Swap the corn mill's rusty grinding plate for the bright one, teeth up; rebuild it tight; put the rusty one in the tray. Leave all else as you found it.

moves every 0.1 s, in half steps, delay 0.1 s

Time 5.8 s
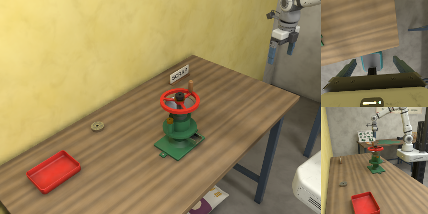C537 R616660540500600501581500559110e651567460

hold
B500500502
B500500507
B500500516
B500500527
R499500499 B500500538
B500501549
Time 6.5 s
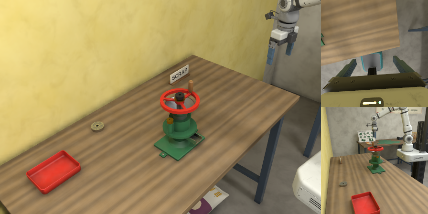C537 R614660538500600501579500561110e650567460

B500501559
R499500499 B501501568
B501502578
B501502587
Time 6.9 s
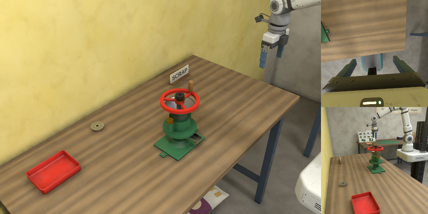C537 R601660532500600501572500570110e646567457

B500503596
B501504602
R496500499 B501505608
R499498499500498500500 B500505612
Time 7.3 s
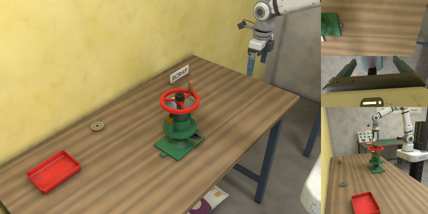C537 R583660517499600501557500582110e641567453

B500507614
B500509617
B501510622
R501500499 B502512623
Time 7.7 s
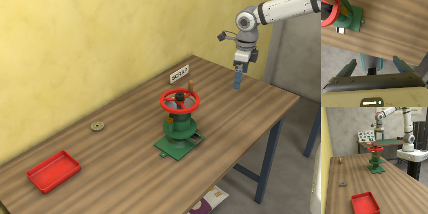C537 R565659496499600501535500594110e637567447

B502513621
B500511618
B502515615
B504518610
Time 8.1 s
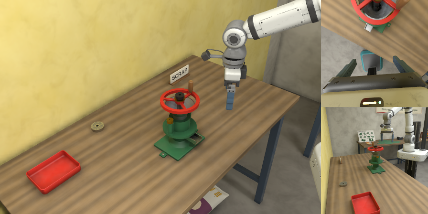C537 R552659467499600500509500600110e633567438

B502515608
B503517603
B505522588
B503518580
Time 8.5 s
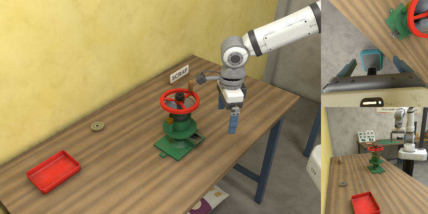C537 R545659435499600500483500599110e631567429

R504498513 B501518577
B503523565
B500521558
B499521555
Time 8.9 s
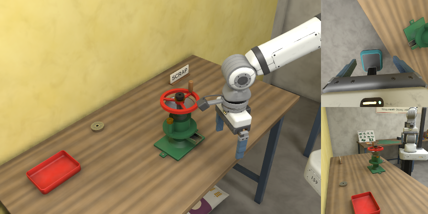C537 R544660410499600500464499593110e630567424

B500524546
R499502493500502500500 B499524539
B498524532
R500498506 B498525522
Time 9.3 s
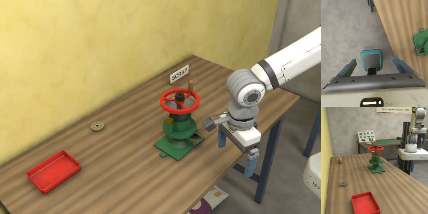C537 R546660400499600500456500590110e630567420

B498526514
B500526508
B505526503
B513526496
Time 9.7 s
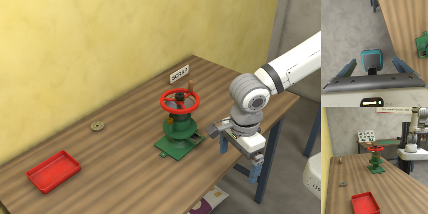C537 R546659394499600500452500588110e629567417

R497502500 B521525487
R497502503 B529524483
B534523482
B540523481
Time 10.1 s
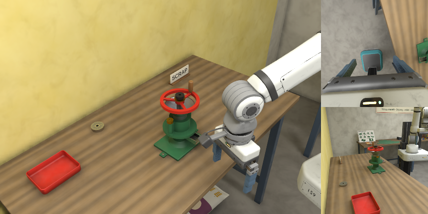C537 R537660387499600500451500587110e619567411

B544522481
B548521481
B550521481
B550520481
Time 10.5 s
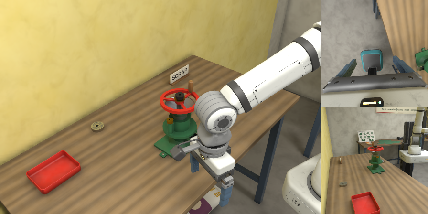C537 R521660377499600500451500587110e601567401

B550519480
B548519480
B545518480
B540517480
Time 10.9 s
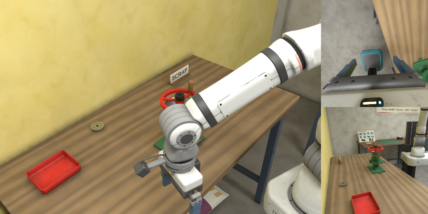C537 R502660367499600500451500587110e583567391

B534517480
B528517480
B521516480
B513516480
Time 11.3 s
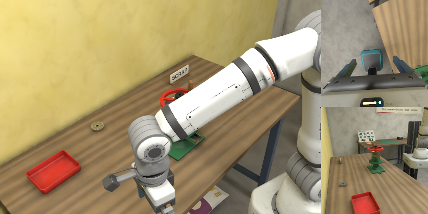C537 R490660360499600500451500587110e572567385

hold
R503498503
hold
hold
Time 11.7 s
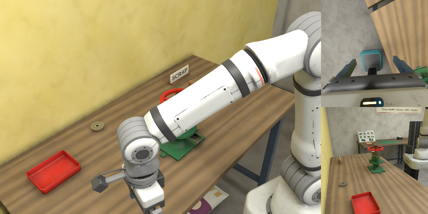C537 R487659361499600500453500588110e570567384

hold
hold
hold
hold
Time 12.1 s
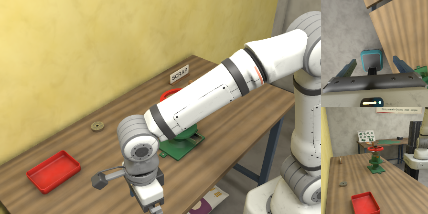C537 R487660362499600500453500588110e570567385

R503492514 B500500500
R508482534500502500500
R513470560500504500500
R520460584500508500500
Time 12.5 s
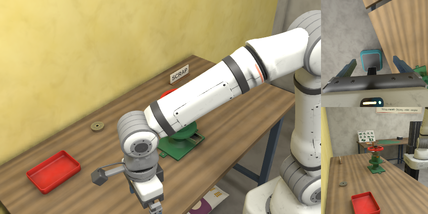C537 R486658366499600500454500589110e573566386

R525454607500518500500
R523456619500526500495
R526460628501534499500
R529462634501540499485
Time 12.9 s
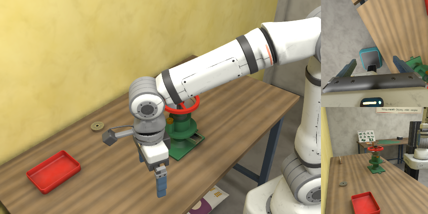C537 R492649388499600499466500594107e583565391

R529468634501544499500
R527472635501544499487
R529480636501544499500
R529484636501544499486
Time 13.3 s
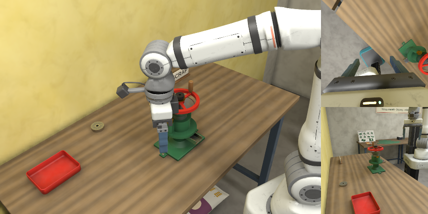C537 R498642415499600499495501600083e586564393

R527490638501544499500
R529496636501544499486
R528502639501544499500
R530506638503544500491
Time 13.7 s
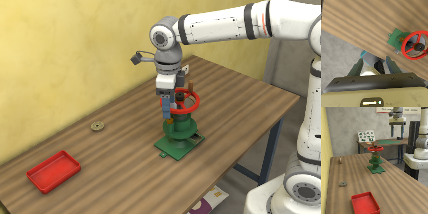C537 R504641442500600499526501597060e581565398

R529512636503540500500
R529518634501536499500
R525522624501526499500
R522524609501518499500
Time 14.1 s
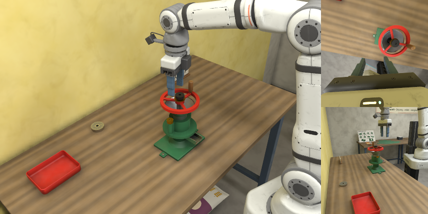C537 R509643469500600499550501586054e575567408

R517522584501510499500
R512518561
R506514538503502500500
R504510524
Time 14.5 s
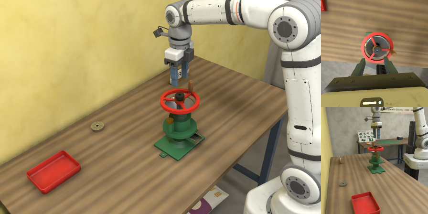C537 R512647485500600499556501583054e571570416

R503504511
R500502506500500500500
hold
hold
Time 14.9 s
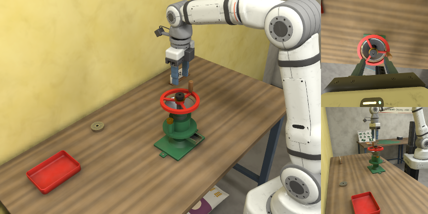C537 R513648487500600500556500583054e571570417

R500506500500516500500
R500512497500536500500
R500516497500564500500
R499514499501588499500
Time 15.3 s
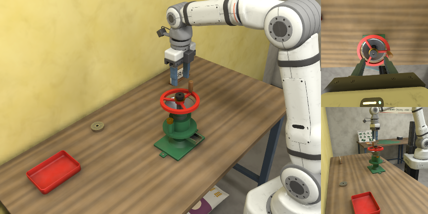C537 R513650487500600500574500567054e571570417

R499512499501606499500
R499512499501612499497
R499512499500614500500
R500512500500616500500
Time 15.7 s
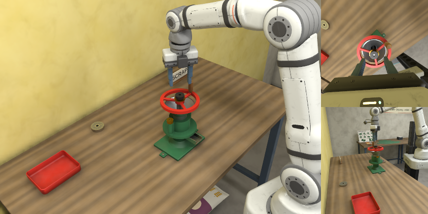C537 R513653487500600500600500498051e570571418

R500512500500616500500
R500512497501616499496
R500512497501614499500
R499512499500614500500
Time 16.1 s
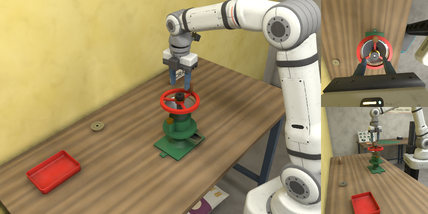C537 R513655486500600500567500426047e570571418

R500510500500616500500
R500510500500616500497
R499512499501614499500
R499514499501610499500
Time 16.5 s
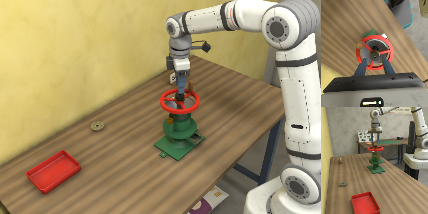C537 R512658486500600500493500400044e569571419

R499514499501596499500
R501514499500576500500
R501522499500546500500
R500530500500522500500
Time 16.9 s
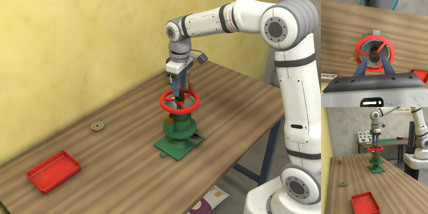C537 R513661486500600500443500418044e569571419

R499530499
R500522500500502500460
R500512500500500500460
R500504500500500500460
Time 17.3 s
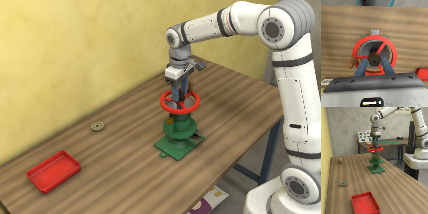C537 R512666486500600500440500420034e567572421

R500500500500498500466
hold
hold
R500500500500454500500
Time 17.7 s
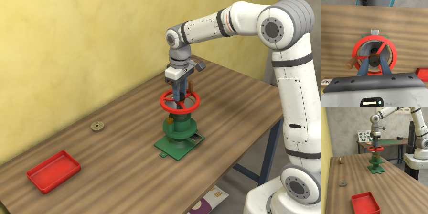C537 R512666486500600500441500420032e567572421

R500500500500408500500
R500500500499382501500
R500500500499382501500
R500500500499382501500
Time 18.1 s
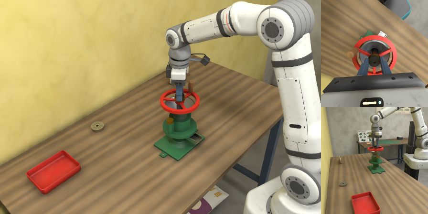C537 R512666486501600500508500400032e567572420

R500500500499382501500
R500500500497380503500
R500500500497380503500
R500500500497382500500
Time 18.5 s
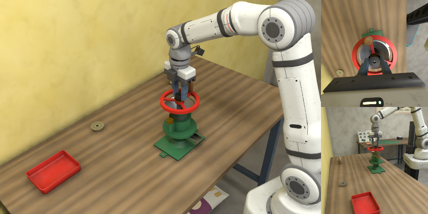C537 R512666486500600500579501439032e568572420

R500500500499382499500
R500500500500382500500
R500500500500380500500
R500500500497380500500
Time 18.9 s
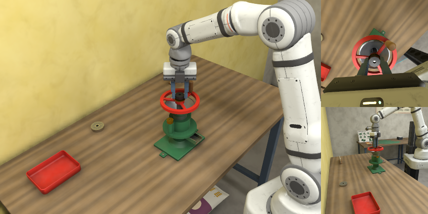C537 R512666486500600500599500517032e568572420

R500500500497380500500
R500500500499382501500
R500500500499382501500
R500500500499382501500
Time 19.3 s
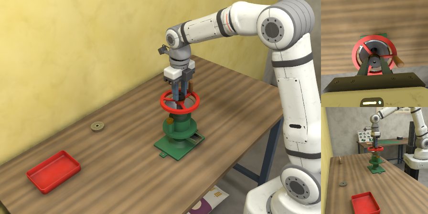C537 R512666486501600500554500584032e567572420

R500500500499380501500
R500500500499380501500
R500500500497382503500
R500500500497382503500
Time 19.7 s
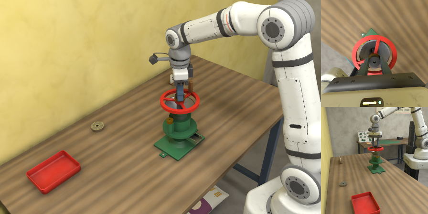C537 R512666486500600501474499597032e568572420

R500500500497382500500
R500500500497380500500
R500500500497380500500
R500500500497380500500
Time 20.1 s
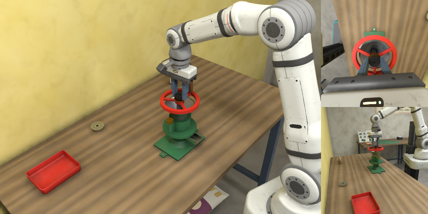C537 R512666486500600500411500546032e568572420

R500500500499382499500
R500500500500382500500
R500500500499388501500
R500500500500426500500
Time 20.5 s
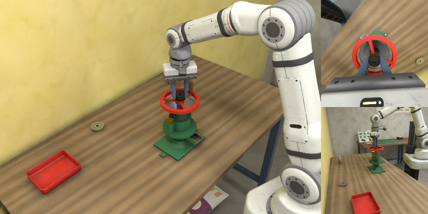C537 R512666486500600500406500467032e568572420

R500500500500470500500
hold
hold
R500500500500500500510
R500500500500500500509
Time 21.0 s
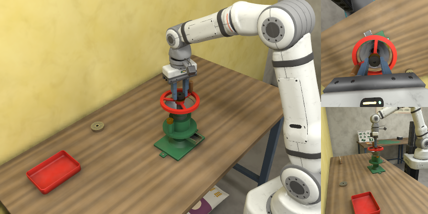C537 R512666486500600500411500455032e568572420

hold
hold
R500500500500508500500
R500500500500546500500
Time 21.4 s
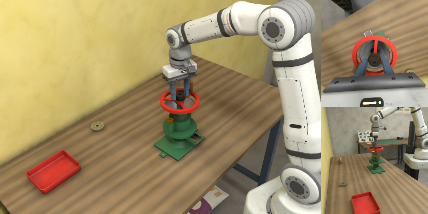C537 R512666486500600500411500455041e568572420

R500500500500590500500
R500500500500614500500
R500500500501620499500
R500500500500620497500
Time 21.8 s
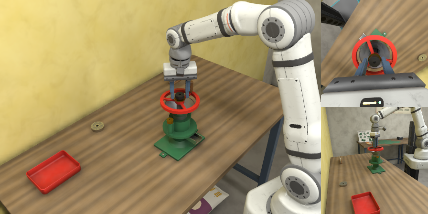C537 R512666486500600500401500514041e568572420

R500498500501620499500
R500500500500618500500
R500498500500618500500
R500500500500620500500
